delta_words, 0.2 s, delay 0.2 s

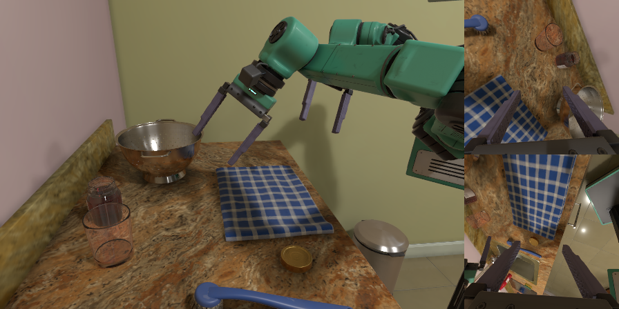R 210 204 659, -29 83 -48, 92 38 9, 80. L -30 212 531, -57 82 1, -77 -54 35, 80. Camera 401, 0 40 92, 100 -1 0

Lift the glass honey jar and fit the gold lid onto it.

R left 15 down 47 near 52 tipaway 5 ccw 32 tipleft 28 L left 44 down 32 away 2 tipnear 14 cw 17 tipleft 11
